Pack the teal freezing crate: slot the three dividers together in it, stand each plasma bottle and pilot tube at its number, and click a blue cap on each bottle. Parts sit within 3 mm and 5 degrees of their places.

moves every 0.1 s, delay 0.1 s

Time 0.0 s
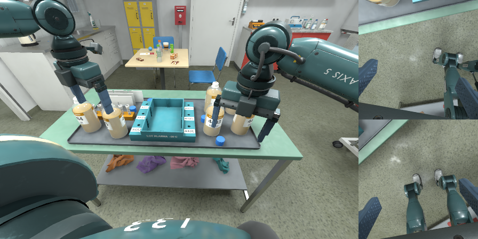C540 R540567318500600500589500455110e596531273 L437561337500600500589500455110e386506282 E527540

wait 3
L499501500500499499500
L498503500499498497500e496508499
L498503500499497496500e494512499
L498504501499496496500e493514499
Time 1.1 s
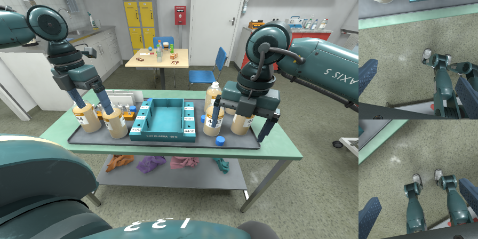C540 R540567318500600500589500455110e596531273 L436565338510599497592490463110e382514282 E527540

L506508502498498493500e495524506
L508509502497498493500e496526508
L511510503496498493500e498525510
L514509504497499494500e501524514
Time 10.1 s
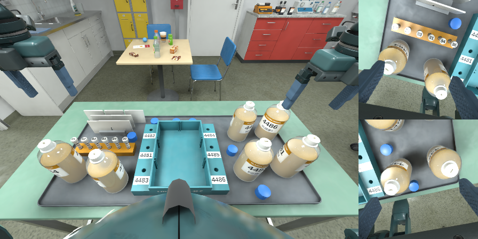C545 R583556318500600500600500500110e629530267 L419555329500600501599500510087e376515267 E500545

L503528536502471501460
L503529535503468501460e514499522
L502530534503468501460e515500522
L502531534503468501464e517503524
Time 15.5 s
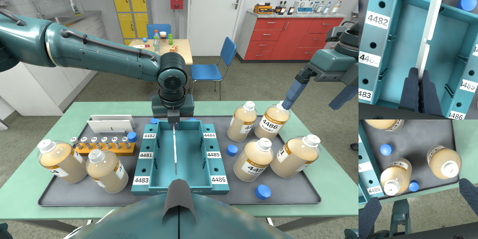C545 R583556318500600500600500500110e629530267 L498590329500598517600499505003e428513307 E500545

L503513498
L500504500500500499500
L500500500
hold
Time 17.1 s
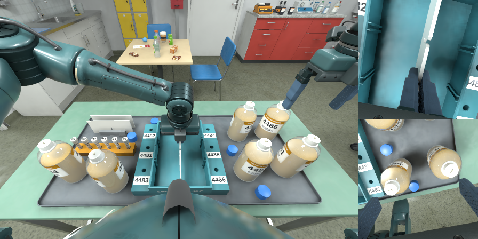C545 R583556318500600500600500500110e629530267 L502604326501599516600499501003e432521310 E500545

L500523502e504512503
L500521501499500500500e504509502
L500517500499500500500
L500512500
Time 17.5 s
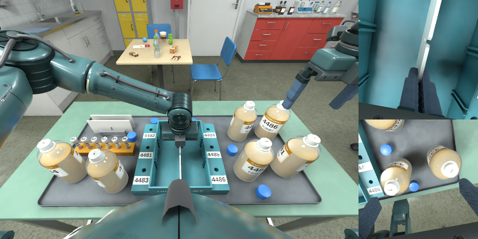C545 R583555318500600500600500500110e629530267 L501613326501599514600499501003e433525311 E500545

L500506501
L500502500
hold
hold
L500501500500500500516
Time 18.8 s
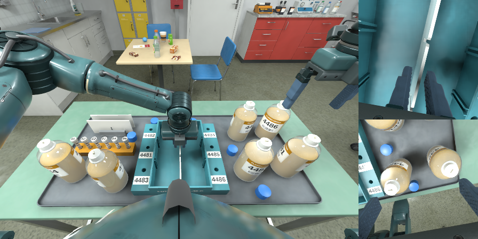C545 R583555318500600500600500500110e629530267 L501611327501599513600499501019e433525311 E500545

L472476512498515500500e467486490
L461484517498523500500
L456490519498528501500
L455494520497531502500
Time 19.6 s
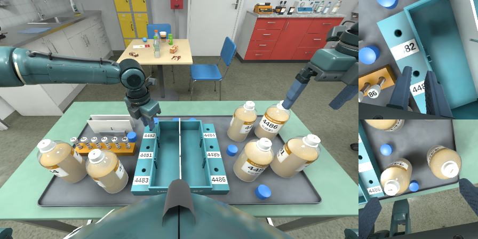C545 R583556318500600500600500500110e629530267 L470599340506600506579498439019e404523301 E500545

L454498520498532503500e484506490
L454498520499533503500e486506491
L453499520499533503500e489506493
L454503520500530503500e492506495
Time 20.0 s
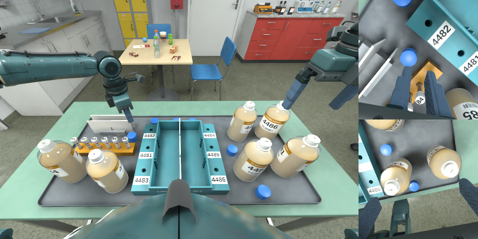C545 R583556318500600500600500500110e629530267 L450598349505600501541498409019e396526296 E500545

L455508520500526503500e494507496
L464512516500519503500
L478515510500510502500
L490513505
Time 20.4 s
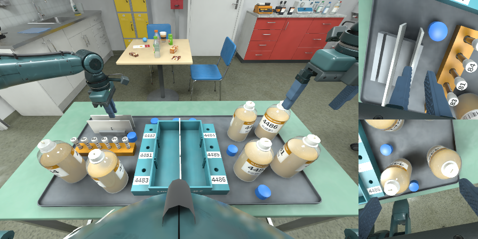C545 R583556318500600500600500500110e629530267 L431601357501600499505499400019e394529294 E500545

L497506502501501500500
hold
hold
hold
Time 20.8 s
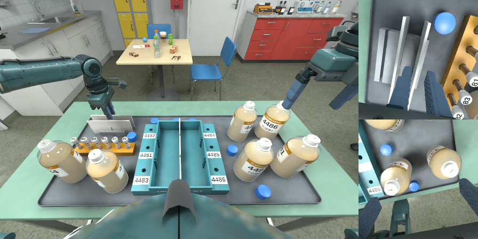C545 R583555318500600500600500500110e629530267 L428604358501600499502499400019e394531294 E500545

hold
L501500500
hold
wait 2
L500506499
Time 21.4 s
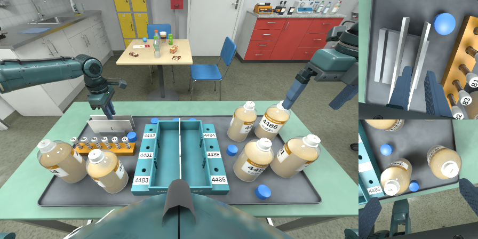C545 R583555318500600500600500500110e629530267 L429604358501600500502500400019e394531294 E500545

L500514500
L500521500
L501524500
L500522500
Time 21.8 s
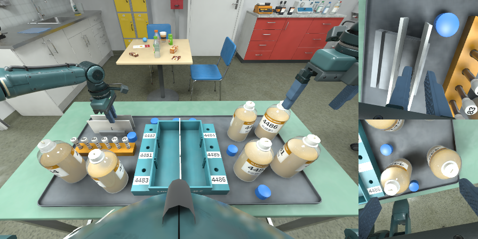C545 R583555318500600500600500500110e629530267 L429611358501600499502499400019e394533295 E500545

L500516500
L500508500
L500503500
hold
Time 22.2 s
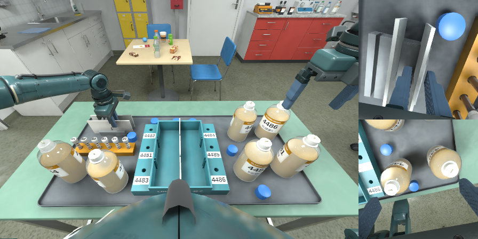C545 R583555318500600500600500500110e629530267 L429617358501600499502499400019e395537296 E500545

hold
L500500500500500500481
hold
hold
hold
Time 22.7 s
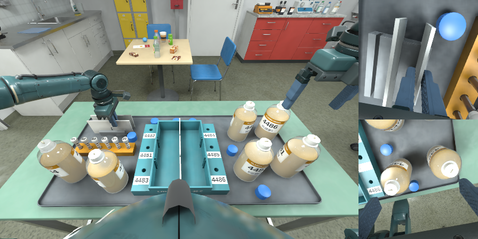C545 R583555318500600500600500500110e629530267 L429617358501600500502500400006e395537296 E500545

hold
hold
L500498500e502495502
L500490500
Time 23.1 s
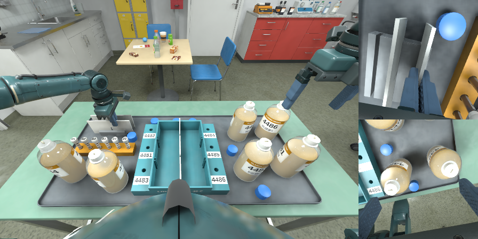C545 R583556318500600500600500500110e629530267 L429617358501600499502499400003e395537296 E500545

L501481500
L503474499
L510469498
L527469493
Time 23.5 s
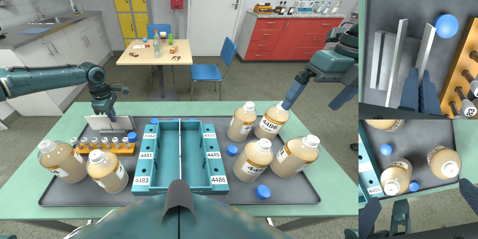C545 R583556318500600500600500500110e629530267 L430609358501600500502500400003e394533295 E500545

L543473489499500499500e512485507
L553478487e517485510
L557484486500500499500e521489513
L559486486500500498500e524491514
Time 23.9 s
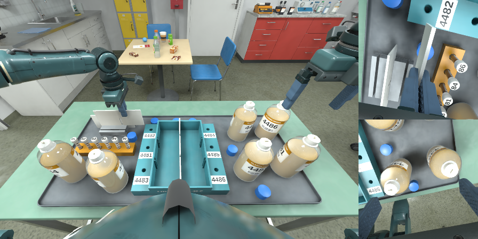C545 R583556318500600500600500500110e629530267 L449597353502600499502499400003e399527297 E500545

L558488485e527491514
L558488485500500498500
L559488485
L558488486500500498500
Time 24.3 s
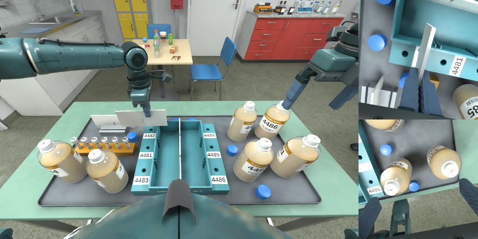C545 R583556318500600500600500500110e629530267 L475592347504600499502499400003e410523304 E500545

L558490486e539494512
L556495486e541494510
L552500487500501499500e539498508
L537508491e529505506
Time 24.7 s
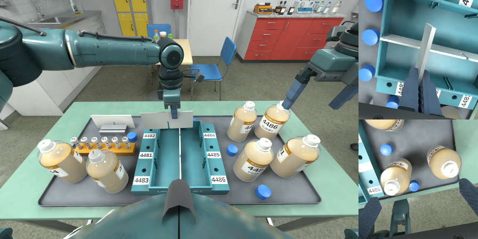C545 R583556318500600500600500500110e629530267 L500588341506600499502499400003e427521309 E500545

L520513495500500499500e516505503
L507510498e505504501
hold
hold
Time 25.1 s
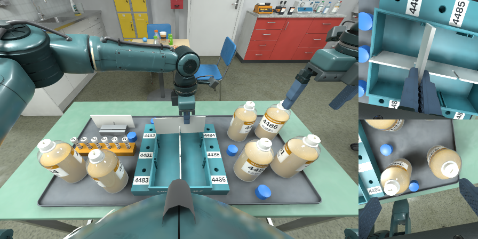C545 R583555318500600500600500500110e629530267 L508592338507600499501498400003e436522311 E500545

hold
L501504501
L501509501
L500510500
L500509500
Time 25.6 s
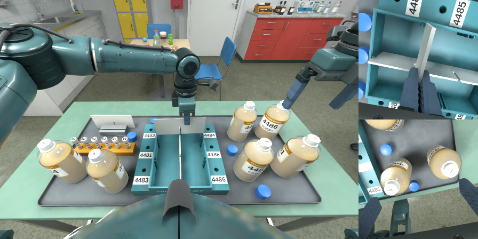C545 R583555318500600500600500500110e629530267 L508594339507600499501498400003e436524311 E500545

L500509500
L500509500
L500508500
L499507500
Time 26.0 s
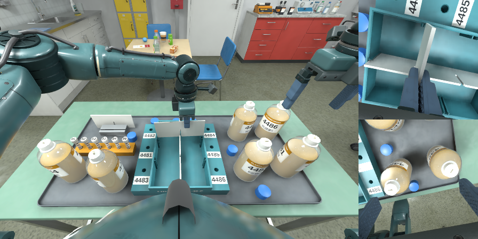C545 R583555318500600500600500500110e629530267 L508598339507600499501498400003e437526312 E500545

L498505500
L496504500
L497505500
L499507499
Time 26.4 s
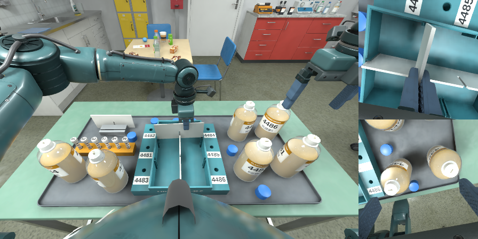C545 R583555318500600500600500500110e629530267 L507600339507600499501499400003e436527312 E500545

L501510500500500501500
L502513500500500503500
L502514500500500503500
L502515500500500503500
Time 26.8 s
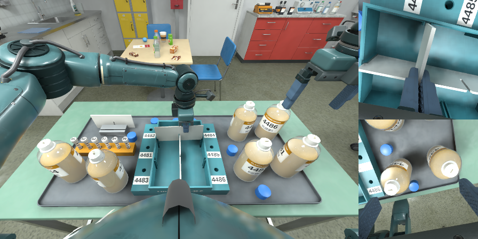C545 R583555318500600500600500500110e629530267 L507605339505600499501498400003e438529312 E500545

L502519500e509506501
L501521500501500502500
L500517500
L500512500
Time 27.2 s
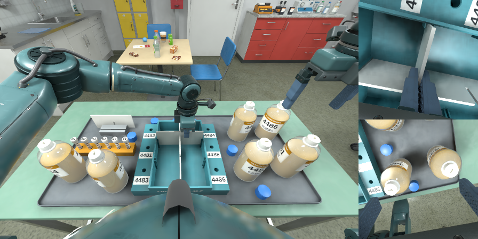C545 R583555318500600500600500500110e629530267 L508613338502600499501499400003e441533313 E500545

L500507500
L500504500
hold
hold
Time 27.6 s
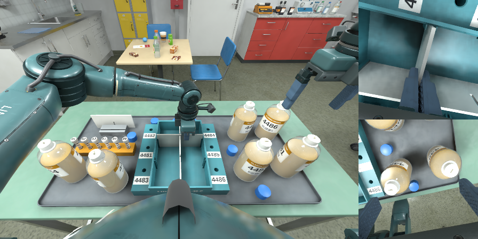C545 R583555318500600500600500500110e629530267 L508616339501600499501499400003e442535313 E500545

L500500500
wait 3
L500500500500500500516
hold
hold
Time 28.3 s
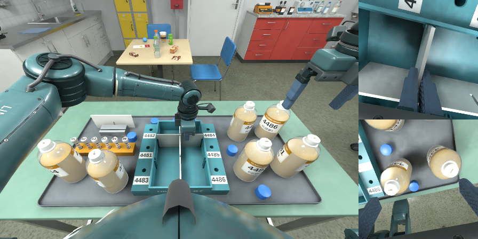C545 R583555318500600500600500500110e629530267 L508616338501600499501499400009e442535313 E500545

hold
hold
L500493500
L500483500
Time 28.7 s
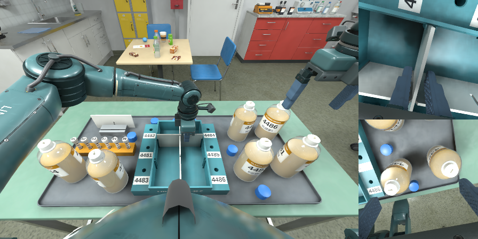C545 R583555318500600500600500500110e629530267 L508616338501600499501499400019e442535313 E500545

L496474501
L490469503
L475472509e477483496
L457479516e466486494
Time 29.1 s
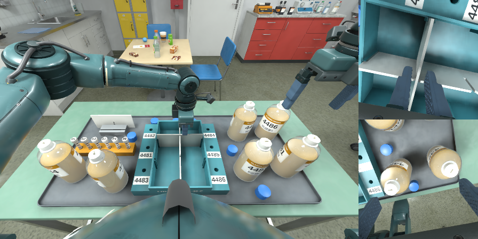C545 R583555318500600500600500500110e629530267 L505604339501600499501499400019e439530312 E500545

L446487520e459492492
L443493521e459497490
L442496521e462500489
L442497520e467501489
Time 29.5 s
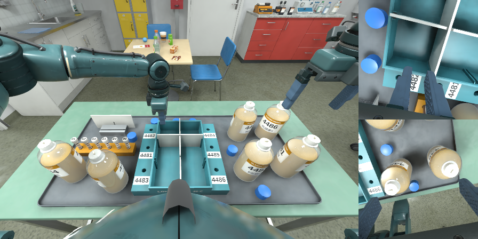C545 R583555318500600500600500500110e629530267 L482600348502600499501499400019e422526309 E500545

L442497521e468503487
L442497521e473503488
L442498521e477503489
L442499521e481505491
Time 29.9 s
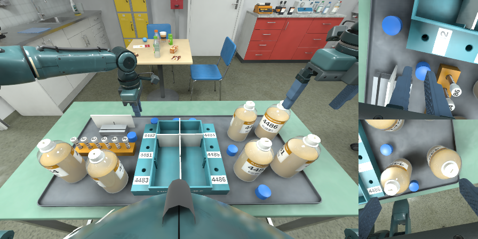C545 R583555318500600500600500500110e629530267 L456598357501600499501499400019e408526303 E500545

L444503520e485507493
L448508519e490509496
L461513514e495509499
L478516508500500501500
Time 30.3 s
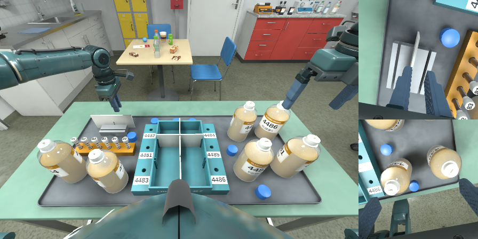C545 R583555318500600500600500500110e629530267 L432601366501600499501499400019e401529299 E500545

L491512503
hold
hold
hold
L500506500
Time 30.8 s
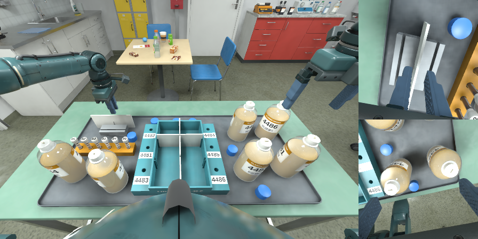C545 R583555318500600500600500500110e629530267 L429604367500600499501499400019e401532300 E500545

L500514500
L500521500
L500524501
L500522500
